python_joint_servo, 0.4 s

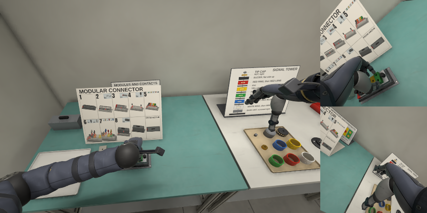R joints 19 123 -17 132 93 -42 42, 408 -365 337, 0 0 -100, 100 0 0, 96, tips 15 -12 123, 21 106 124, 4 106 125, -13 107 122, -28 104 102. L joints 46 30 -77 120 15 -91 78, 446 54 72, 0 0 -100, -100 1 0, 14, tips 15 -26 124, 15 -67 125, 6 -44 74, -10 -40 66, -22 -39 59. Torso joints 738. Base. Head -6 43. Camera 133 -9 655, 73 -7 -68, -10 -99 0
right.servo_j([0.337, 2.153, -0.291, 2.312, 1.622, -0.741, 0.725])
right.gripper.move(0.096)
right.move_thumb(0.015, -0.012, 0.123)
right.move_index(0.021, 0.106, 0.124)
right.move_middle(0.004, 0.106, 0.125)
right.move_ring(-0.013, 0.107, 0.122)
right.move_little(-0.028, 0.104, 0.102)
left.servo_j([0.805, 0.526, -1.351, 2.087, 0.268, -1.597, 1.370])
left.gripper.move(0.014)
left.move_thumb(0.015, -0.026, 0.124)
left.move_index(0.015, -0.067, 0.125)
left.move_middle(0.006, -0.044, 0.074)
left.move_ring(-0.010, -0.040, 0.066)
left.move_little(-0.022, -0.039, 0.059)
torso.move(0.738)
base.move(0.000, 0.000, 0.000)
head.move(-0.102, 0.748)

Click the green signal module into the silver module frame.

right.servo_j([0.333, 2.152, -0.288, 2.311, 1.621, -0.741, 0.726])
left.servo_j([0.797, 0.525, -1.356, 2.075, 0.258, -1.584, 1.371])
left.gripper.move(0.007)
left.move_thumb(0.015, -0.031, 0.124)
left.move_index(0.016, -0.059, 0.125)
left.move_middle(0.007, -0.044, 0.074)
left.move_ring(-0.010, -0.041, 0.065)
left.move_little(-0.022, -0.039, 0.060)
